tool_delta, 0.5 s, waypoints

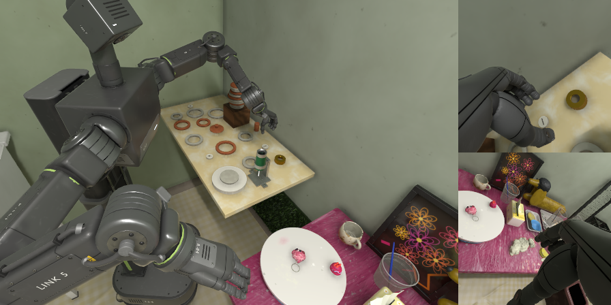R -18 427 170, 0 100 0, 100 0 -5, 81, tips 13 -10 103, 18 89 104, 3 90 105, -11 90 102, -24 88 86. L 183 588 849, 0 100 -1, -83 0 -55, 44, tips 13 -11 105, 18 -68 105, 3 -68 105, -10 -68 102, -24 -69 92. Base. Camera 1574, 1 65 76, 100 -2 0

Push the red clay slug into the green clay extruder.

R500500500500500500500 L333390583500499424499t500500500i500500500m500500500r500501500l500500500 B500500500
